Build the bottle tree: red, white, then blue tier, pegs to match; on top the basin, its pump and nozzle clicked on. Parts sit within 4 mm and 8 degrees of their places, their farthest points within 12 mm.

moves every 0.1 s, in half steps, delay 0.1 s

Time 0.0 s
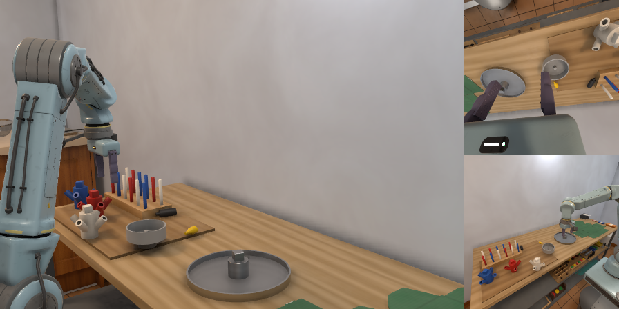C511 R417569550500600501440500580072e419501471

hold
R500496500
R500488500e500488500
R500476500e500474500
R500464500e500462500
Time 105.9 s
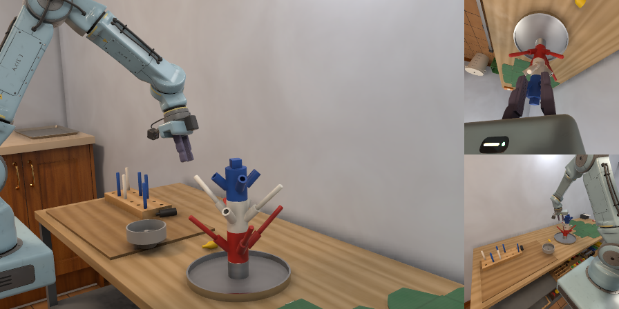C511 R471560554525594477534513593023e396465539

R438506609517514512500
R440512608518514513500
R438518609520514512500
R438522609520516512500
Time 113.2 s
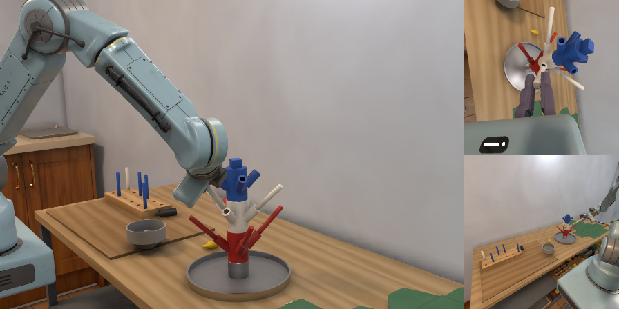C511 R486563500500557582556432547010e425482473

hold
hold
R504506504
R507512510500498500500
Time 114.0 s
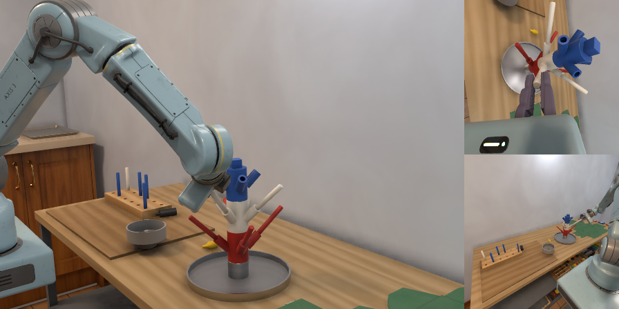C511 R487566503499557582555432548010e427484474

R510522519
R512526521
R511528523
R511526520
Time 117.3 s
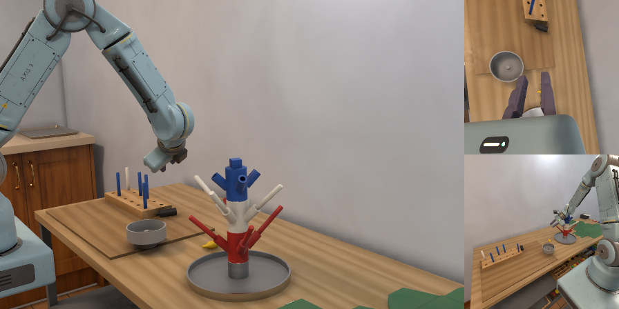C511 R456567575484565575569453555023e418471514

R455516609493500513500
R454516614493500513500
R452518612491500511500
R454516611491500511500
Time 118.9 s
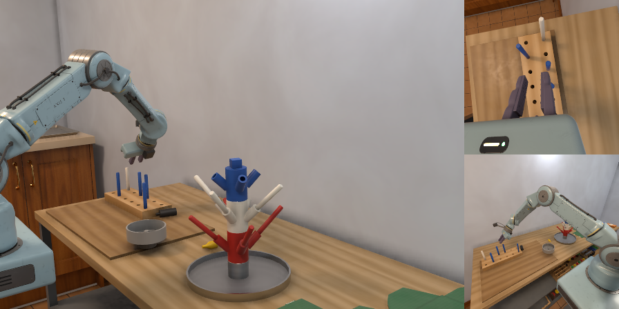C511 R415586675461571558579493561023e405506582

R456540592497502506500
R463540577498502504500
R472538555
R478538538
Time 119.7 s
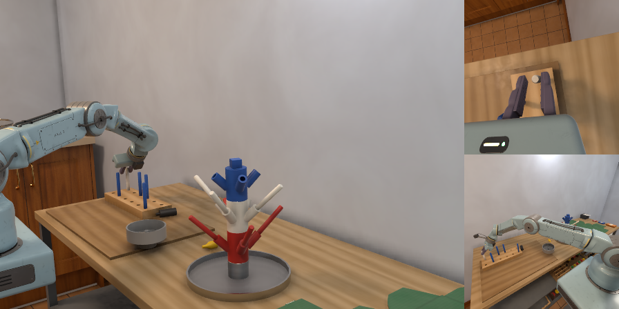C511 R400601701457571556579499561023e394539600

hold
hold
R500500500500500500477
hold
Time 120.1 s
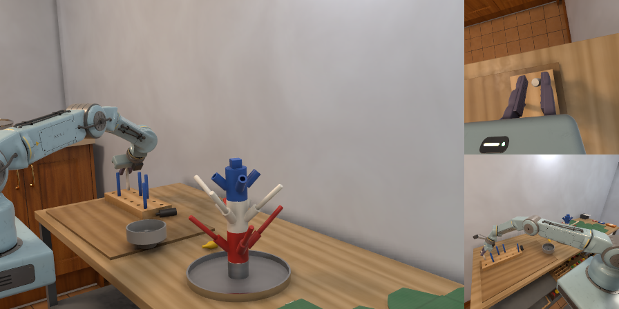C511 R399602702457571556579499561023e394540600

hold
hold
hold
hold
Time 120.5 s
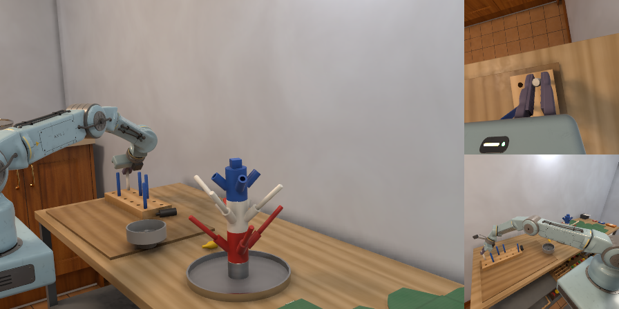C511 R399602702457571556579499561010e394540600

R501498499
R500486500
R500468500
R500448500
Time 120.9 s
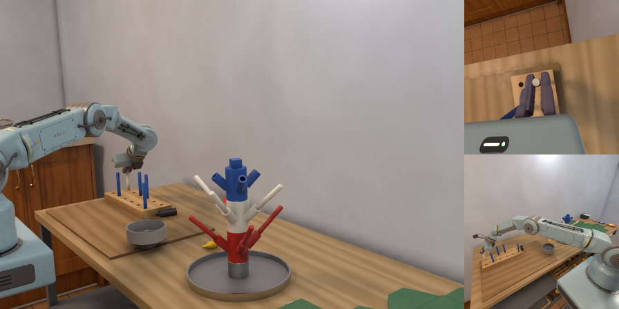C511 R399600702457571556579499561010e394539600

R502436493497502500500
R509434469494504500500
R518432444493506501500
R531436417489508503500
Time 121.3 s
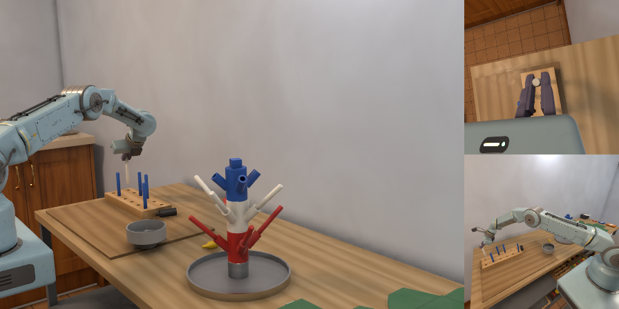C511 R401586697459572556580500559010e393527598

R542452399486510503500
R550462391483512502500
R559466388480514502500
R563472392480516502500
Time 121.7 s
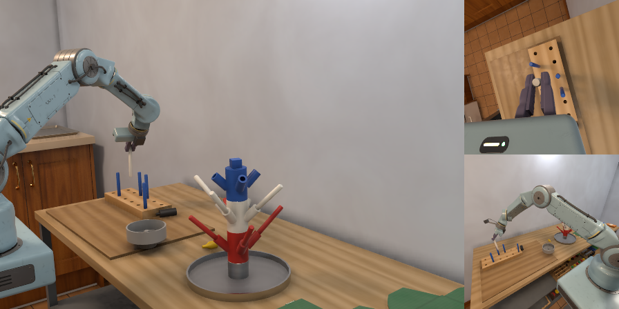C511 R410575675462577551585508552010e396502585

R566476395479518501500
R571478395479518501500
R576478397479518501500
R581480400477520500500
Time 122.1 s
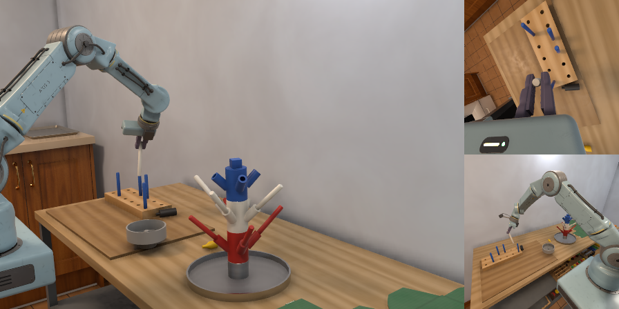C511 R425570652467584544591515538010e397489574

R583478404477522500500
R585480410477524500500
R588480410477524500500
R594478410479524498500
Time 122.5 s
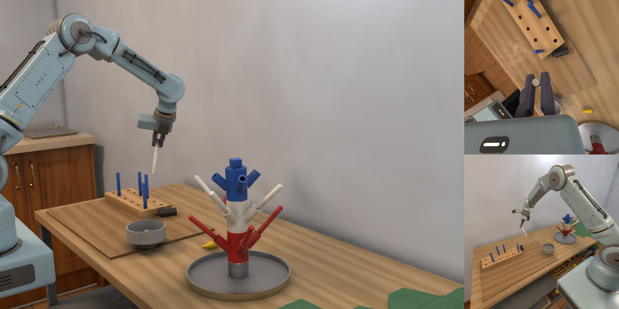C511 R443565631474590535596520519010e400483566

R594478413480524497500
R592480420480524497500
R595480423479524495500
R598480423480524494500
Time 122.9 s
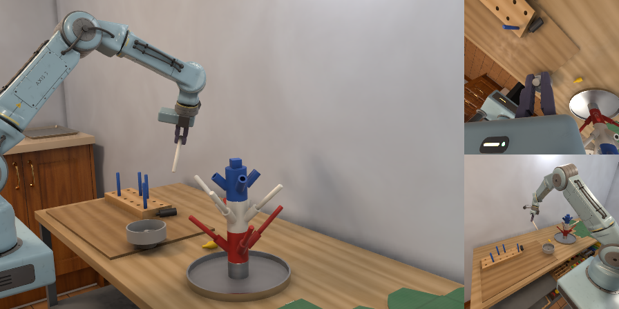C511 R463560612482595525598519498010e406483562

R599480424483524494500
R601480426485522495500
R600482429485522495500
R600484429485522493500
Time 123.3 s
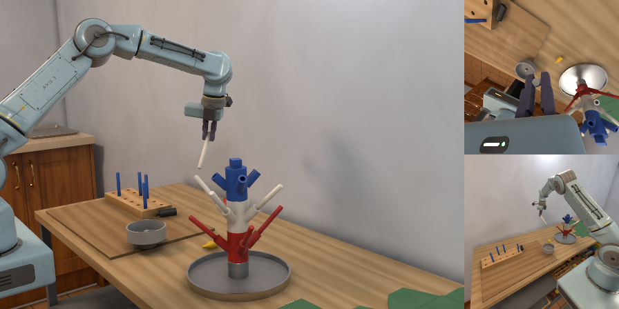C511 R486555595489598514597514478010e415488559

R605486427486520491500
R603492426489518494500
R601498423489518494500
R588514418490516493500
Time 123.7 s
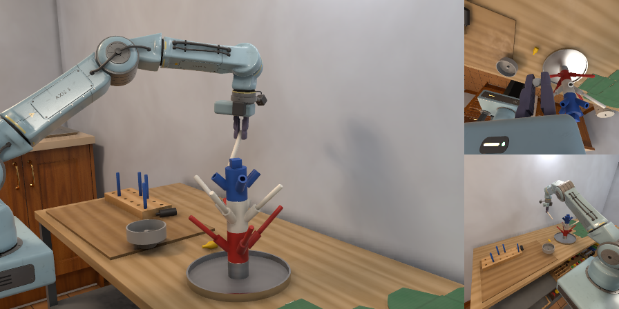C511 R508552579495600505592507463010e430499554

R571530415493514493500
R537542423494510494500
R506548436496508496500
R488542456
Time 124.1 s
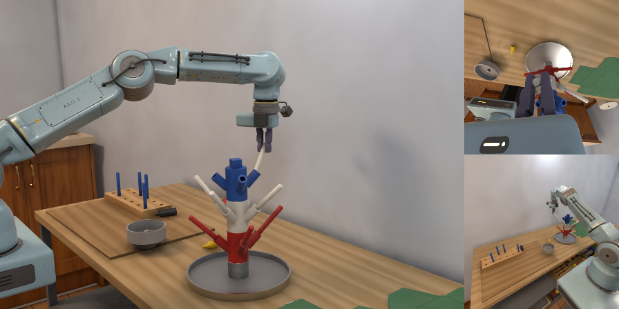C511 R520560561499600500589501454010e441507546

R488530470
R493516487
hold
R499500501
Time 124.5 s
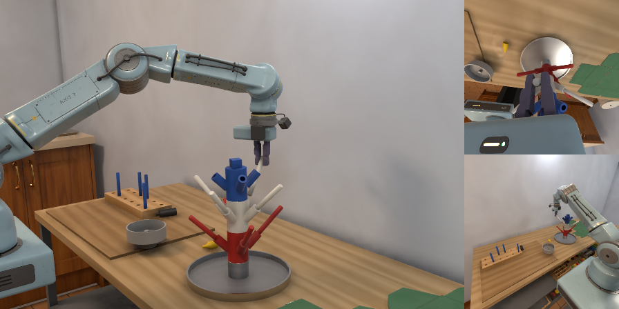C511 R519565556500600500588500453010e438503546

hold
hold
R496504496
R493510490
R493512490
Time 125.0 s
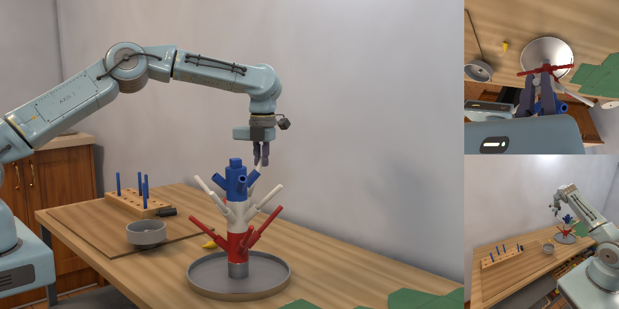C511 R518566555500600500588500453010e438503547

R495512491
R493514487
R490516484
R490522481500502500500
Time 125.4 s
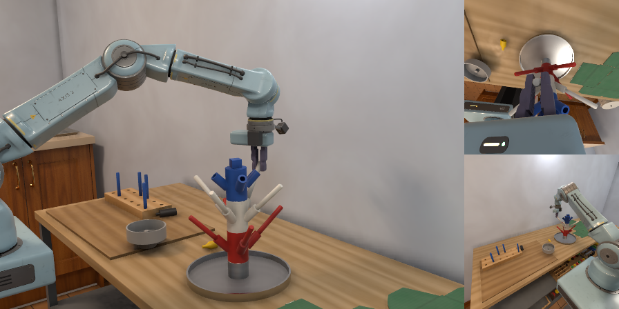C511 R516569553500600500588500453010e437501547

R489526480
R491528479
R491528479
R492522483
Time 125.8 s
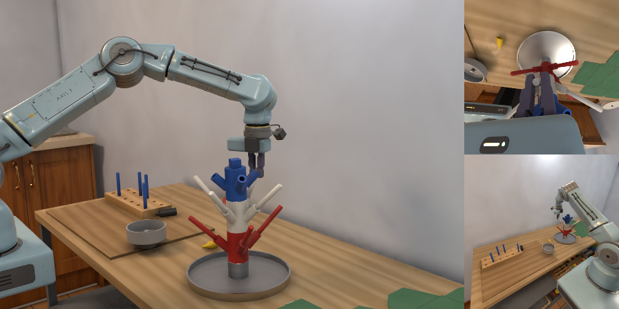C511 R515572549501600500588499452010e436500546

hold
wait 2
R499508496
R500502500500500500513
R500500500
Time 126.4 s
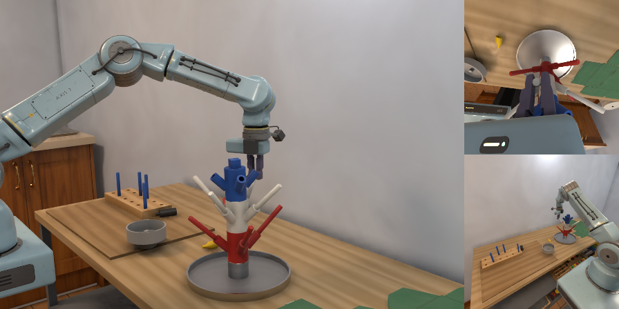C511 R514573549501600500588499452010e435499546

hold
hold
R500496500
R503484500
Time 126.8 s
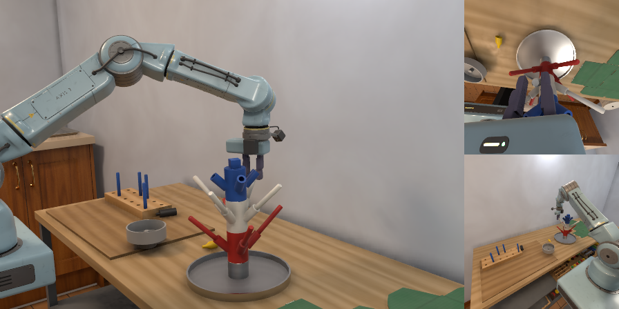C511 R514573549501600500588499452023e435499546

R504468499
R499460501
R491456511
R471468539503496500500
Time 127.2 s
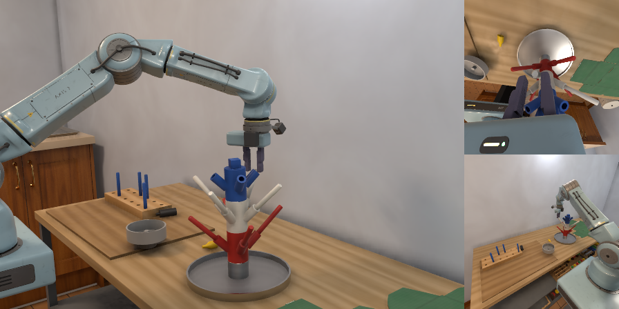C511 R514567549501600500588499452023e434497545

R451480564504494502500
R433492584506492500500
R424502597508490500500
R419508603508488500500
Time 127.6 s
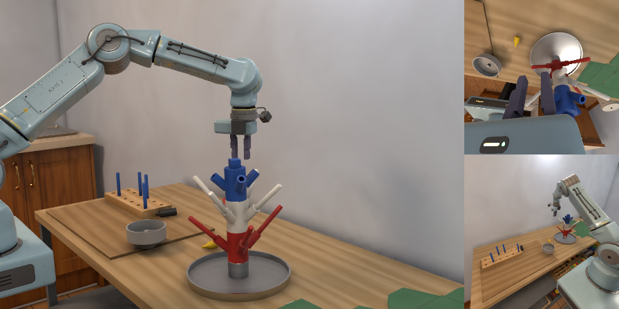C511 R505562561501600503590501456023e426490550

R420512602508486500500
R423516599510484502500
R423518599510484502500
R423518599511484500500
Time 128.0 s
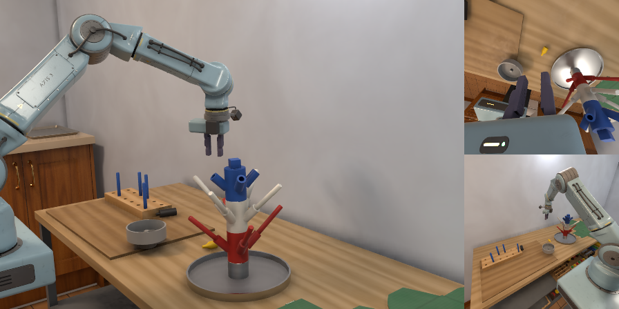C511 R485565587500599511594504467023e411485559

R422520600513484499500
R423522599513484499500
R422522600513482499500
R422524600513482499500
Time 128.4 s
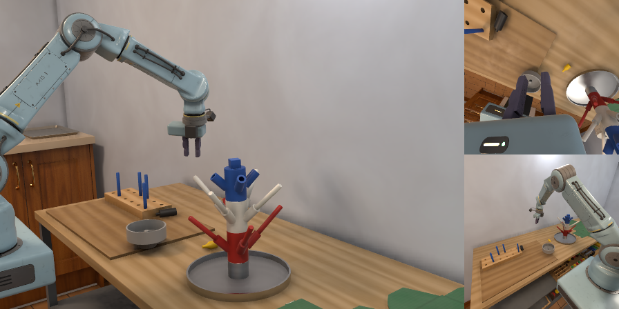C511 R470569606499598519597506478023e404484564

R424524597511484497500
R426526599511484497500
R424528600511484497500
R426530596513484496500
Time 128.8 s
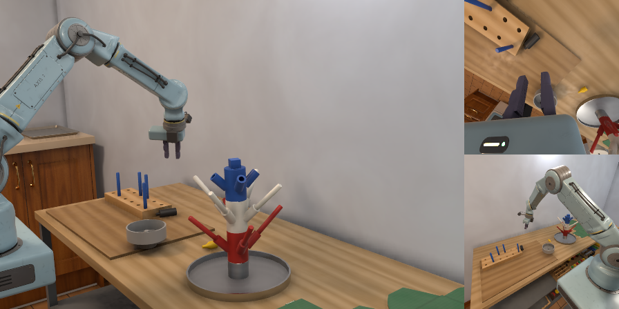C511 R452574629497596528600505492023e397486571

R424530597513484496500
R424532600511486497500
R426536602511488497500
R427538598510488496500
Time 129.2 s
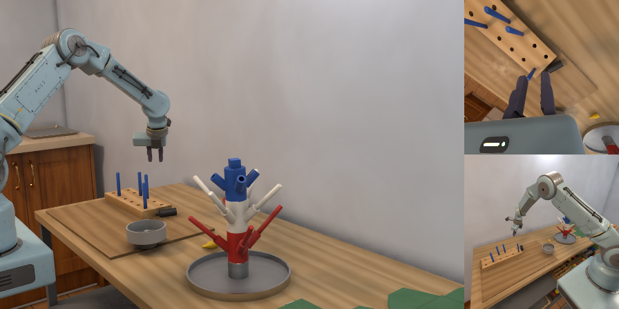C511 R436581651496593535600503504023e391493580

R432540593509490497500
R439544586507492499500
R453546573506494497500
R472546552
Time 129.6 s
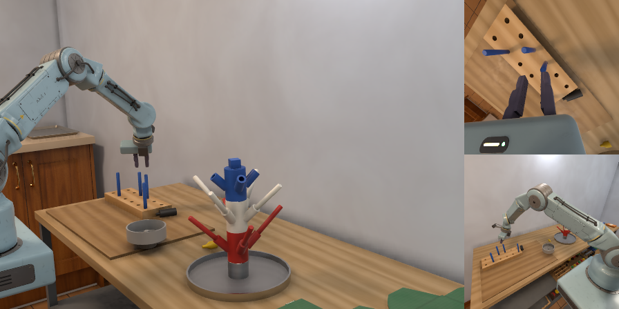C511 R421590671495591541599501511023e385504590

R488544531501498499500
R495540518
R494534514
R496518507
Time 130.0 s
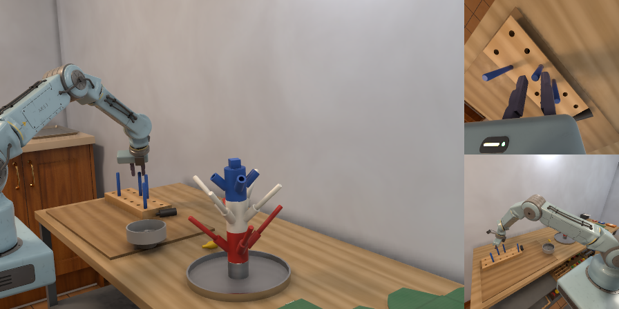C511 R416600680495591542599499514023e384515596

hold
hold
hold
R501500501500500500477
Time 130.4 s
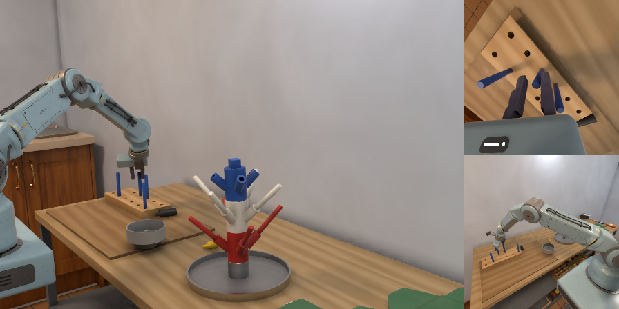C511 R416602681495591542599499513023e384517597

hold
hold
hold
hold
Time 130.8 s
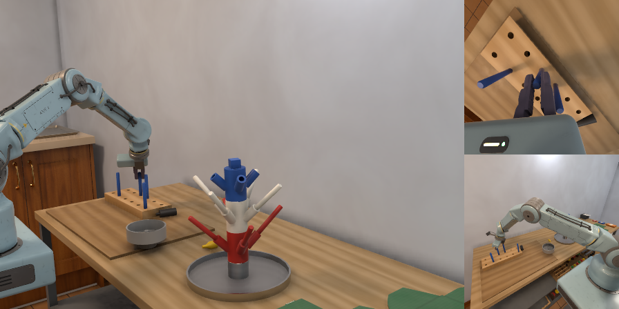C511 R416602681495591542599499513011e384517597

hold
R500496500
R499484499
R499468499
